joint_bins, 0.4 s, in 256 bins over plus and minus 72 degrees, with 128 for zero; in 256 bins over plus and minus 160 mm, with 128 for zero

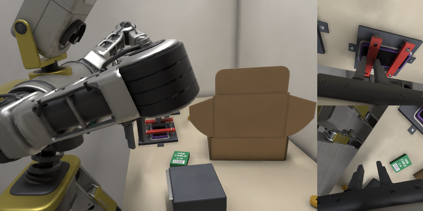R joints 108 18 -91 130 -74 83 -31, 241 -20 112, 0 0 -100, 62 79 0, 32. L joints -43 124 31 127 114 -71 -128, 294 261 51, -25 -1 -97, 5 -100 0, 19. Torso joints 361. Base. Camera 333 -579 423, -4 94 -35, 100 1 -9

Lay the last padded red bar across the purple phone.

128 128 128 128 128 128 128 75 125 129 127 128 126 131 128 26 128 128 128 128
